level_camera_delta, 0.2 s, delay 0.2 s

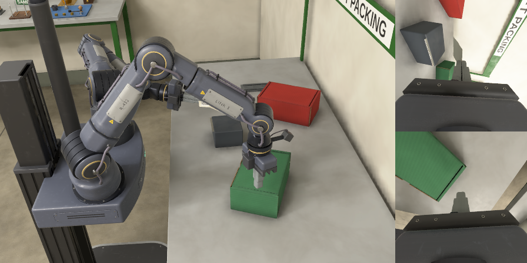R 130 827 933, 0 100 0, 42 0 -91, 0. L -40 807 1402, 96 16 -21, 17 -99 1, 0. Base. Camera 986, -3 56 83, 100 6 0

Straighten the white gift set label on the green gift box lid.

R511501503500499500501 L539501424500511499499 B500500500
